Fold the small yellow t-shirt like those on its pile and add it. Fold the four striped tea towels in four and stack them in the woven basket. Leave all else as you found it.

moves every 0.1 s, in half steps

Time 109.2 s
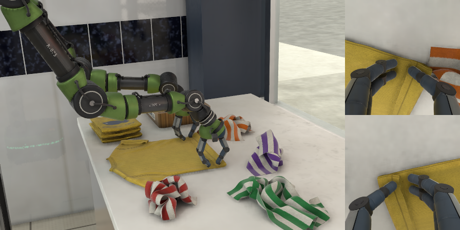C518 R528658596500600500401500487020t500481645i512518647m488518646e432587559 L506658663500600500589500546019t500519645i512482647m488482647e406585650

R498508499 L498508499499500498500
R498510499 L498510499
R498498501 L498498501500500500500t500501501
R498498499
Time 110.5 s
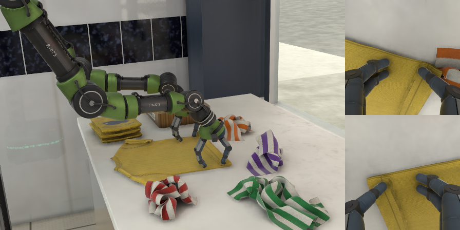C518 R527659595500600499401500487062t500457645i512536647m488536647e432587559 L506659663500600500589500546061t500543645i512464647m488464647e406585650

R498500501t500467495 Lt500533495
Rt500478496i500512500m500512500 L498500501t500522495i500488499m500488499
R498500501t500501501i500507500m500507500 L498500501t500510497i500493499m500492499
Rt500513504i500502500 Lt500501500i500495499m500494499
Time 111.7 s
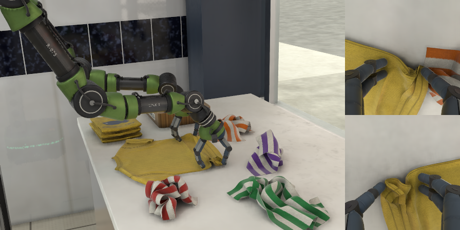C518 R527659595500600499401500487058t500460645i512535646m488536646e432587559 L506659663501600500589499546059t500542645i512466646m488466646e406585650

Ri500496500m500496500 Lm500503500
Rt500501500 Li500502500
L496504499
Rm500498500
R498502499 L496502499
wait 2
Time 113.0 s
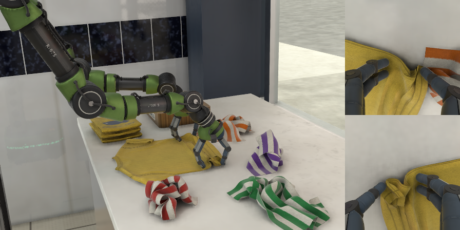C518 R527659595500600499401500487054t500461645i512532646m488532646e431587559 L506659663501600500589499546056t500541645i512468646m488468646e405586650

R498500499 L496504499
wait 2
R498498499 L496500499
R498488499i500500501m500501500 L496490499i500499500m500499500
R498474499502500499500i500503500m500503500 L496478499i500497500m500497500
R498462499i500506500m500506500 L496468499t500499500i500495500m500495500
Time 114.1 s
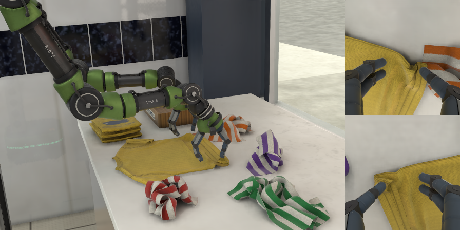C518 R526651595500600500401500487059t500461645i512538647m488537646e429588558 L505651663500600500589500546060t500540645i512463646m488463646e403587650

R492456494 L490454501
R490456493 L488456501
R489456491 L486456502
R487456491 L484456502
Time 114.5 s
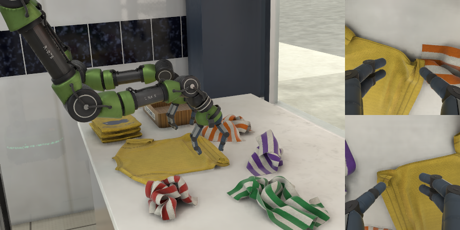C518 R525645594500600500401500487059t500461645i512538647m488537646e427589557 L503645663500600500589500546060t500539645i512463646m488462646e401588650

R487456491 L484456502
R487456489 L484456502
R489458491 L486458502
R492470492 L488470501
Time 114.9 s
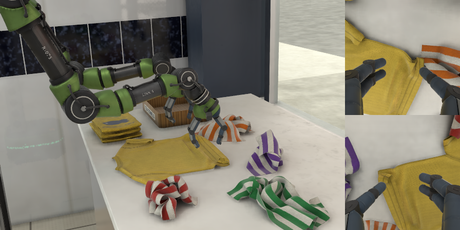C518 R523638593500600500401500487059t500461645i512538647m488537646e426590556 L501638664500600500589500546060t500539645i512463646m488462646e399588650

R495482495
hold
hold
L498498501
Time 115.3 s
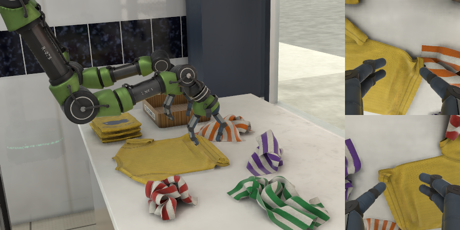C518 R523636592500600500401500487059t500461645i512538647m488537646e426590556 L500636664500600500589500546060t500539645i512463646m488462646e399589650

hold
R491498498t500504500i500496500m500496501 L491498498t500496500i500504500m500504500
R457502494t500512500i500488500m500488501 L461502488t500488500i500512500m500512500
R416506489500498500500t500512500i500488500 L425506478500502500500t500488500
R383510483t500512500i500488500m500488500 L396508469500504500500t500488500i500512500m500512500
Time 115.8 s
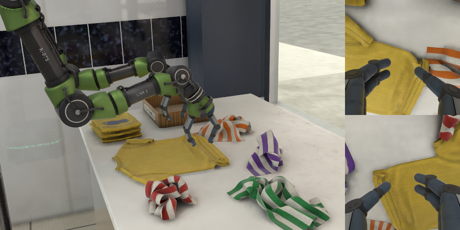C518 R516637591500600500401500487039t500471646i512528647m488528647e422592554 L495637662500600500589500546040t500529646i512472646m488472646e394590649

R368508481500496500500t500504499i500497499m500497499 L382506465t500497500i500502500m500502500
R364510480t500511497i500491498m500491498 L378508464500504500500t500490497i500508498m500508498
R364510480498496501500t500502500i500498500m500498500 L378510464t500498500i500501500m500501500
R366512482498496501500t500508498i500493499m500493499 L380510465501504502500t500491498i500507499m500507499
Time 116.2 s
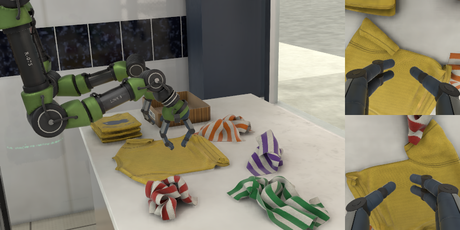C518 R495638588501600500401501485025t500479644i512521646m488521646e404596547 L476638657500600500590500544027t500522644i512478646m488478646e377595647

R366512482t500498502i500500501m500500501 L379510463t500500501i500501501m500501501
R364512480501496502500t500503499i500497499m500496499 L378510464498504501500t500496499i500503499m500503499
R365514480501496502500t500497502i500501501m500502501 L379512463498504501500t500490497i500508498m500508498
R384526479t500498501 L394526470t500502501i500499501m500499501
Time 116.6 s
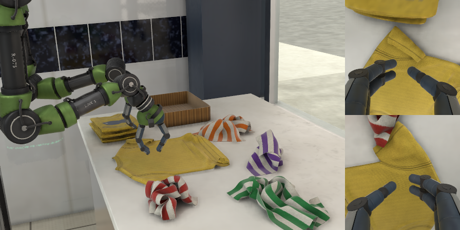C518 R474640585500600500401500483023t500480645i512520646m488519646e387597538 L457640651500600500591500542015t500515643i512483645m488483645e358597647

R407542481 L414542475
R428556481m500501500 L430556480
R443564483 L443564483
R459564489 L461566486
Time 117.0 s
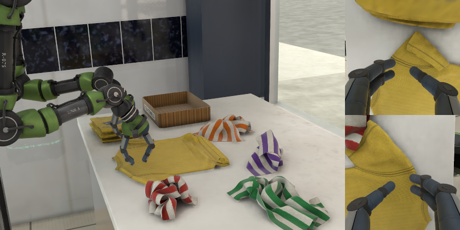C518 R463649583500600500402500483026t500478646i512521647m488521647e376595530 L446648648500600500591500541025t500521645i512479647m488479647e346596648

R475560493 L477560492
R489542497 L489542497
hold
R498510501 L498510499
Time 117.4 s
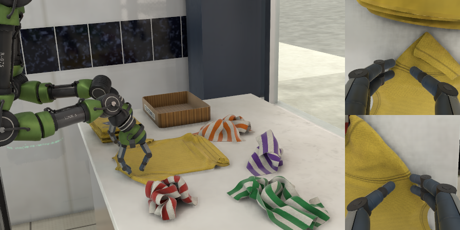C518 R461655582500600500402500483026t500478646i512521647m488521647e375594528 L444655647500600500591501541025t500522645i512479647m488479647e343595649

hold
hold
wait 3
R498502499 L498500501
R499506498 L498506501
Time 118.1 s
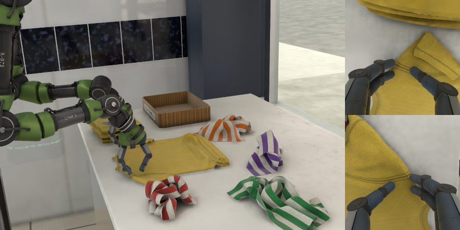C518 R461656582500600500402500482026t500478646i512521647m488521647e375594528 L444655647500600499591500541025t500522645i512479647m488479647e343595649

R499510498 L498510501
R499510498 L500512500
R500512500 L500512500
R500512500 L500514500
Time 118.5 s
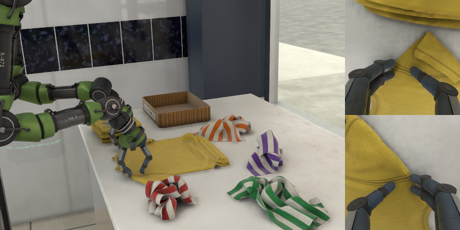C518 R461657582500600500402500483026t500478646i512521647m488521647e375594528 L445657647500600499591500541025t500522645i512479647m488479647e343595649

R499512498 L498514501502500499500
R498512499 L498514501
R498512499 L498514501
R498514499 L498514501
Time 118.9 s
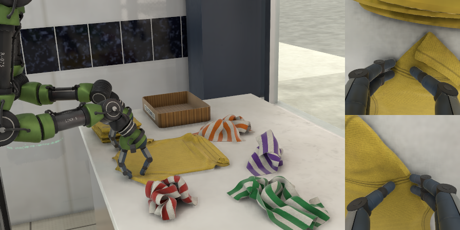C518 R461659582500600500402500483026t500478645i512521647m488521646e375594528 L445659647500600500591500541025t500522645i512479647m488479646e343595649

R498498499 L498498501
hold
hold
hold
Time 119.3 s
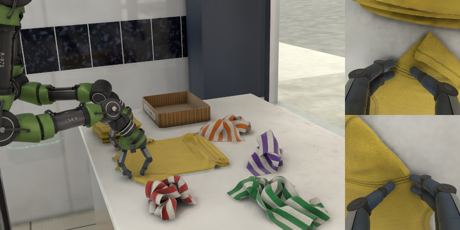C518 R461659582500600500402500483026t500478645i512521647m488521646e375594528 L445659647500600500591500541025t500522645i512479647m488479647e343595649

Lt500501500
hold
R498500501
R498502501 L499502498
R500504500
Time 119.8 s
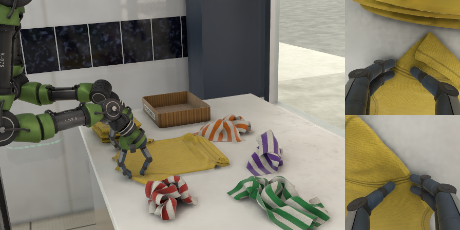C518 R461659582500600500402500483026t500478646i512521647m488521646e375594528 L445659647500600500591500541026t500522645i512479647m488479647e343595649

R500506500 L499504498
L498506501
L498504501
Rt500499500
hold
Lt500499501
hold
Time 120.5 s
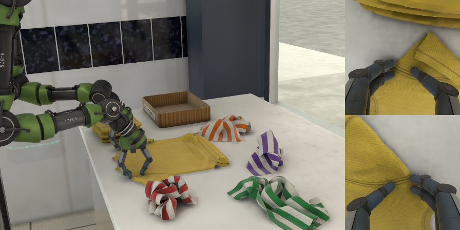C518 R461659582500600500402500483025t500478645i512521647m488521646e375594528 L445659647500600500591500541026t500522646i512479647m488479646e343595649

hold
Rt500499501
hold
Rt500503501i500496500m500497501 Lt500495500i500505500m500504501
Rt500504500i500495500m500496500 Lt500494500m500505500
R498504499t500505500i500495500m500495500 Lt500494500i500506500m500505500
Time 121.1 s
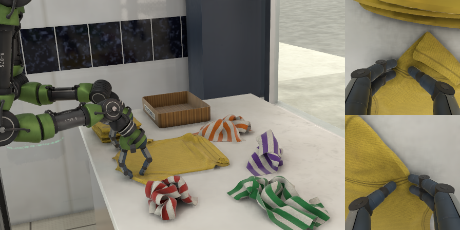C518 R461659582500600500402500483020t500481645i512517647m488518646e375594528 L445659647500600500591500541017t500517646i512483647m488482647e343595649

Rt500505500i500495500m500495500 Lt500494500i500506500m500505500
Rt500505500i500495500m500495500 Lt500494500i500506500m500505500
Rt500504500i500495500m500496500 Lt500494500i500506500m500505500
R498506499t500505500i500495500m500496500 Lt500495500i500506500m500505500
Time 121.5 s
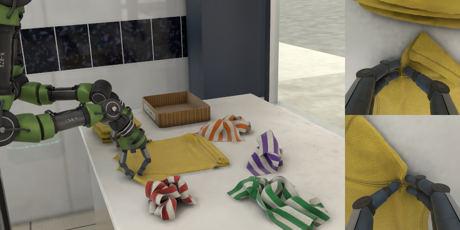C518 R461659582500600500402500482009t500487645i512512647m488513646e375594528 L445659647500600500591500541005t500510646i512489647m488488646e343595649

Rt500504500i500495500m500496500 Lt500495500i500506500m500505500
Rt500504501i500495500m500496501 Lt500495500i500506499m500505500
R498504499t500504501i500495500m500496501 Lt500495500i500507499m500505500
Rt500504500i500494500m500495500 Lt500499500i500507499m500506500
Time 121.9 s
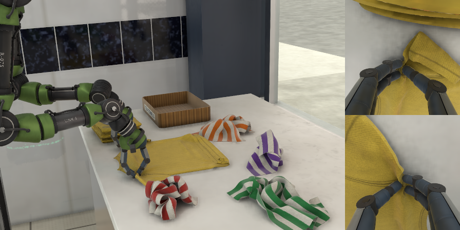C518 R461659582500600500402500482001t500490646i512508647m488510647e375594528 L445659647500600500591499541000t500508647i512492648m488490647e343595649

Rt500501500i500494500m500494500 Li500508499m500506499
Ri500493499m500493499 Lt500496498i500505498m500503499
Rm500493499 L498504501t500486494i500511495m500509496
Rt500507497i500494497m500495497 Lt500477488i500517490m500515492
R500506500t500517492i500487493m500488494 L500504500t500472484i500522488m500520490
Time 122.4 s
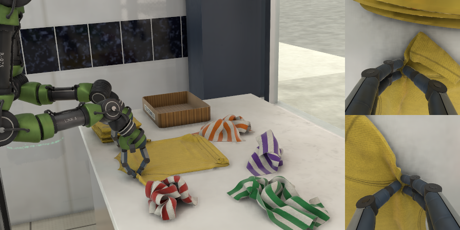C518 R461659582500600500402500482000t500489646i512505648m488507647e375594528 L445659647500600500591500541000t500508646i512493648m488492647e343595649

R500504500t500525486i500481489m500482490
Rt500526485i500479488m500480490 L498506501
R499504498
Ri500480489 L498504501
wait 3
R498506499 L498506499
hold
L498504501
R499504498 L498504501
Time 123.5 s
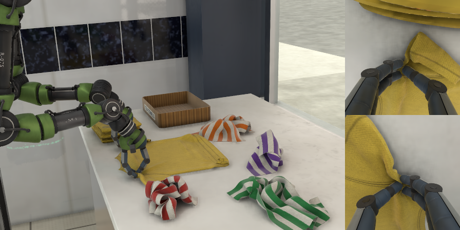C518 R461659582500600500402500482000t500492645i512504647m488504646e375594528 L445659647500600500591500541000t500508646i512493648m488493647e343595649

hold
hold
L498506501
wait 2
R489484497 L487484497
R480462495 L476464496
R476442494500502500500m500483491 L472444496500498500500
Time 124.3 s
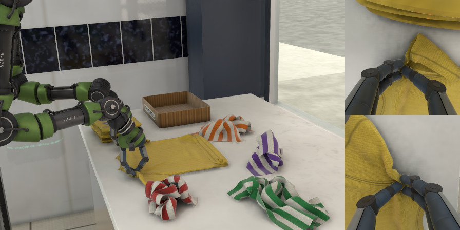C518 R460656582500600500402500483000t500492645i512504647m488504646e374594527 L443656647500600500591500541000t500506645i512493648m488494647e342595649

R480432495501502498500 L476432496499498498500
R491428498501502496500 L487428499501498496500
R505426503502500493500 L501426502502500493500
R516424506502500491500 L511424503502500493500
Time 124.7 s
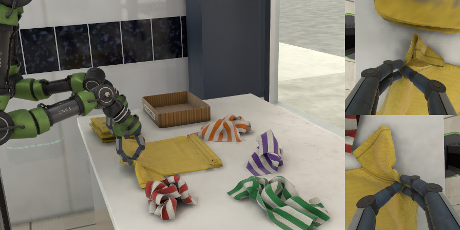C518 R459645582503600501401503483000t500492645i512504647m488504646e372593525 L441645647503600501591497542000t500506645i512493648m488494647e338594650

R521424507502500491500 L516424504502500491500
R523424506502500491500 L518424505502500491500
R521428507504500491500 L516428506504500491500
R514448504 L511448503
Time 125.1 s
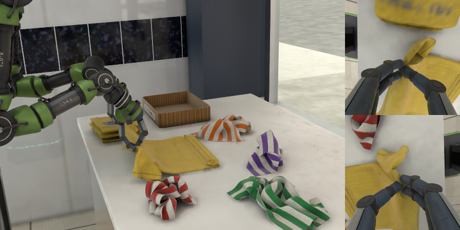C518 R462634583507600502402508483000t500492645i512504647m488504646e373593526 L444634648507600502590493542000t500506645i512493648m488494647e340595650

R507470502 L505470503
hold
hold
hold
hold
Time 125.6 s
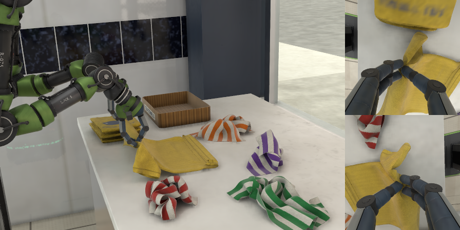C518 R463631583508600503402509483000t500492645i512504647m488504646e374594527 L445631648508600502590491542000t500506645i512493648m488494647e340595650

hold
hold
L499500498
hold
hold
hold
R498498499
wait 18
R513474503501500496500 L511474501501500496500
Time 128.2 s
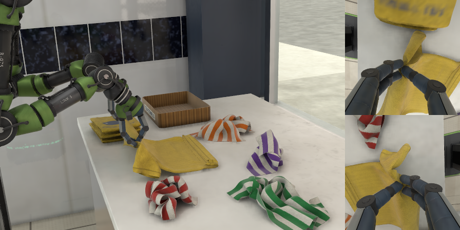C518 R463631583508600503402509483000t500492645i512504647m488504646e374594527 L445631648508600502590491542000t500506645i512493648m488494647e341595650

R526450505502500491500 L524450504504500491500
R540428508504500486500 L535428507504500486500
R543422506504502486500 L540420508504498484500
R546418508506502484500 L541418507504498484500
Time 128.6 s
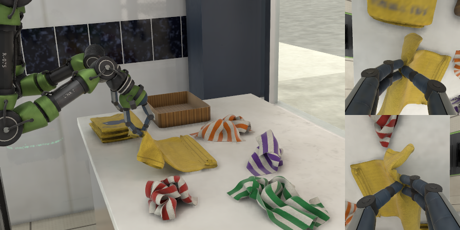C518 R469621584515599505402515484000t500492645i512504647m488504646e377595530 L450621649515599504589485542000t500506645i512493648m488494647e344595649

R546418508504500484500 L541418507504498484500
R545416506504500484500 L541416507506500484500
R545416506504500484500 L540416508506500486500
R545416506506500484500 L539416506506500484500
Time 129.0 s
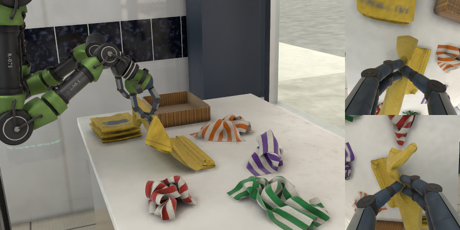C518 R477608585523597507404523484000t500492645i512504647m488504646e382596534 L457608650523597507588476542000t500506645i512494647m488494647e351596648

R546418508506500484500 L541418507506500484500
R548420507506500484500 L543420506504500484500
R550420509504502484500 L548420509504500484500
R552422508504502484500 L553422510504500486500
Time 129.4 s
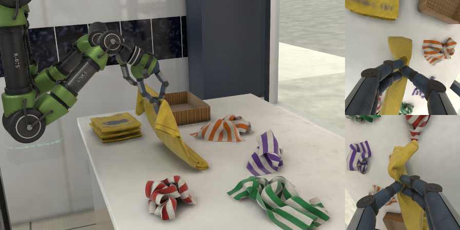C518 R485596587531595510406532486000t500492645i512504647m488504646e390597539 L465596651531595509585468541000t500506645i512494647m488494646e360597647

R557424509504500484500 L555424509504500486500
R557426509504500484500 L557426511506500486500
R557426509504500484500 L557426511506500484500
R557426509504500486500 L557426511504500484500
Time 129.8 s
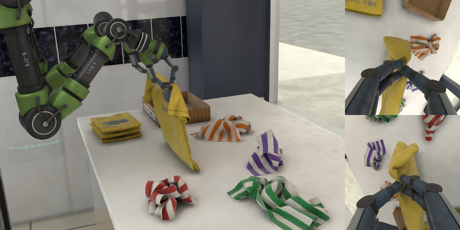C518 R494584588538592511409540486000t500492645i512504647m488504646e399597545 L474585653538592512583461540000t500506645i512494647m488494646e371596646

R557424509504500486500 L557424509504500484500
R557424509504500486500 L557426509504500486500
R557426511504500484500 L557426509504500486500
R559428510504500486500 L559428510504500486500
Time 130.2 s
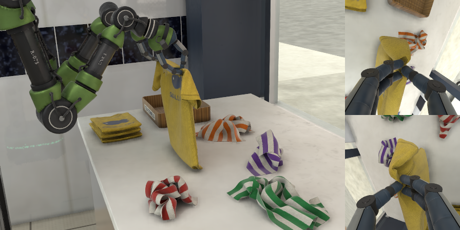C518 R503573590545588514412546487000t500492645i512504647m488504646e410595551 L484573654544589514580454539000t500506645i512494647m488494646e383594645

R563430509504500486500 L563430509503500489500
R567434508 L567434510504500491500
R571438507502500493500 L571438509502500493500
R573440506502500493500 L573440508502500493500
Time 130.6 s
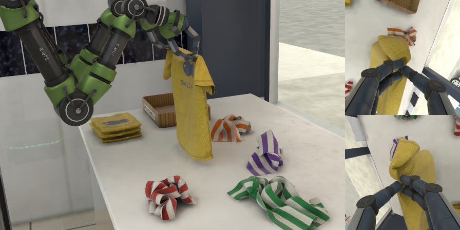C518 R514563591549586515415551488000t500492645i512504647m488504646e421591556 L495563656548586515577450538000t500506645i512494647m488494646e396590645

R570444505 L571444507502500493500
R551458504 L549458505
R528474503 L526474503
hold
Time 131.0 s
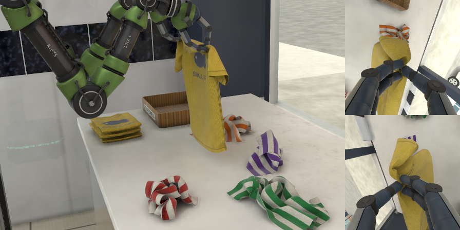C518 R523557592550585516415552488000t500492645i512504647m488504646e431587559 L503557657550585516576448538000t500506645i512494647m488494646e405585644

hold
hold
hold
hold
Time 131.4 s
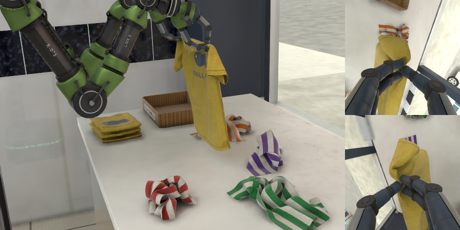C518 R523557592550585516416552488000t500492645i512504647m488504646e431587559 L503557657551585516576447538000t500506645i512494647m488494646e406585644

hold
hold
hold
hold
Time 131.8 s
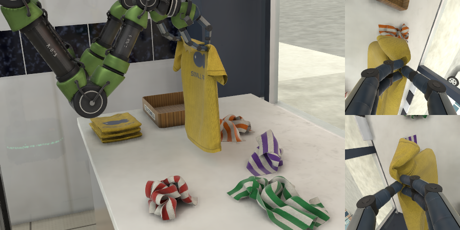C518 R523557592550585516416552488000t500492645i512504647m488504646e431587559 L503557657551585516576448538000t500506645i512494647m488494646e406585644

hold
hold
hold
hold
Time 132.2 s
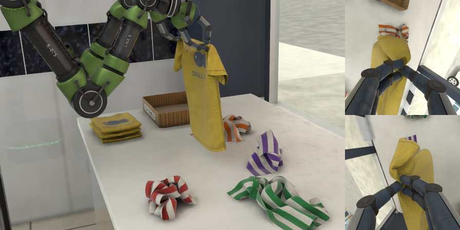C518 R523557592550585516416552488000t500492645i512504647m488504646e431587559 L503557657551585516576448538000t500506645i512494647m488494646e406585644

hold
hold
hold
R516504504 L516504506498500501500
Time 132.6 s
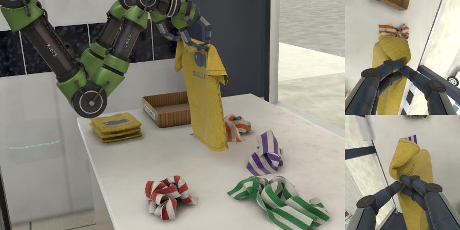C518 R523557592550585516416552488000t500492645i512504647m488504646e431587559 L503557657551585516576448538000t500506645i512494647m488494646e406585644

R534508511499500502500 L534510511499498502500
R551514517 L550514515499498504500
R557518517499500504500 L555518518499498504500
R551522517499500504500 L551522517497500505500
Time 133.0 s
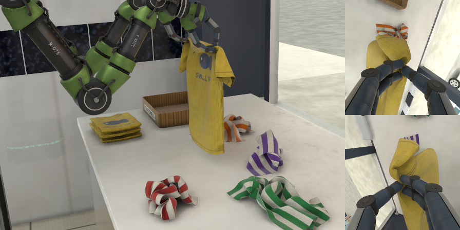C518 R530559594549586515415551488000t500492645i512504647m488504646e435585561 L510560659548586515577450539000t500506645i512494647m488494646e409583645

R539528512499500504500 L539528512497500505500
R519538507497500505500 L521536507497500505500
R502548499497500505500 L501548502497500505500
R484552494497500505500 L482552497497500505500
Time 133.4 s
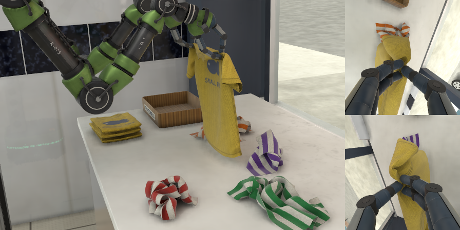C518 R534566596546588514413548487000t500492645i512504647m488504646e436584561 L514566660546588514579453540000t500506645i512494647m488494646e411582646

R470550490499500504500 L469552492498500507500
R461548488500500506500 L459546489
R455544488500500506500 L454544486500500506500
R453544486498500507500 L452544485499500504500
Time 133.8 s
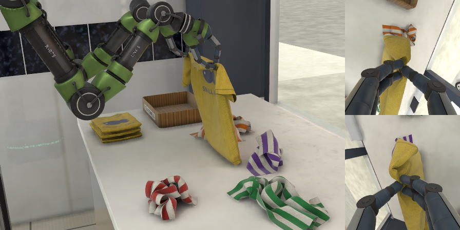C518 R528573594543589514412545487000t500492645i512504647m488504646e430588558 L508573658543589513580455540000t500506645i512494647m488494646e404586646

R450544485 L452542485498500507500
R452542485497500505500 L450544485
R452542485498500507500 L450542485498500507500
R450542485498500507500 L450542485498500507500
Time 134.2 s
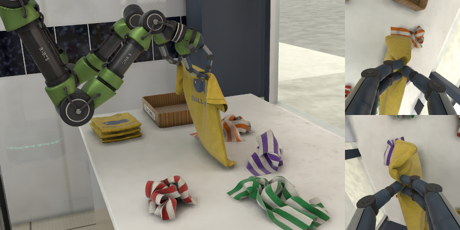C518 R521580592541591513410542487000t500492645i512504647m488504646e422591555 L501580656540591512582458540000t500506645i512494647m488494646e397590645

R450542485498500507500 L452540485498500507500
R450542485498500507500 L450542485498500509500
R450540485496500509500 L450540485496500509500
R450542485497500511500 L450540485496500509500
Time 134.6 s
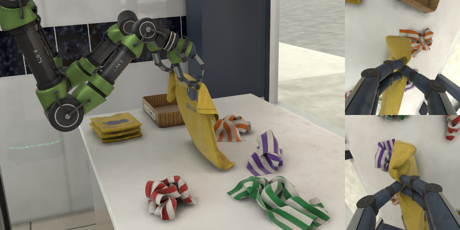C518 R514587589537592511409538486000t500492645i512504647m488504646e415594552 L493587654536593511583463541000t500506645i512494647m488494646e389592645

R450540485497500511500 L450542485496500509500
R452540485496500509500 L450542485496500509500
R450540485496500509500 L450542485497500511500
R450540485496500509500 L450540485497500511500
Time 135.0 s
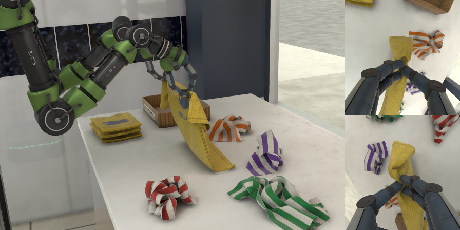C518 R506593587532594510407533485000t500492645i512504647m488504646e408595549 L486594651531595509585468542000t500506645i512494647m488494646e382594645

R450542485497500511500 L450540485497500511500
R449542483497500511500 L450540485496500509500
R452540485497500511500 L450540485496500509500
R450540485496500509500 L450542485496500509500
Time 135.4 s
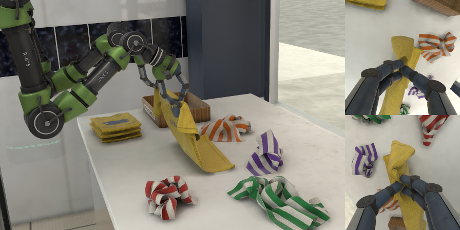C518 R499600585526596508405527485000t500492645i512504647m488504646e402596546 L478600649526596508587473542000t500506645i512494647m488494646e376596645

R450540485496500509500 L450542485497500511500
R450542485496500509500 L450540485497500511500
R452540485496500509500 L452538485496500509500
R466528489 L466528489498500507500
